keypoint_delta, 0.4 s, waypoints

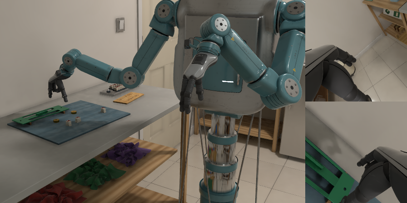R -442 478 1550, 0 100 0, -81 0 59, 66, tips 15 -9 124, 15 102 125, 6 43 74. L 113 299 927, 0 100 0, 49 0 87, 96, tips 15 12 123, 21 -106 124, 4 -106 125. Base. Camera 1406, 0 31 95, 100 0 0

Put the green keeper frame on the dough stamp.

R445525424496499501504499497t500500501i500500500m500500500 L500500500 B500500500
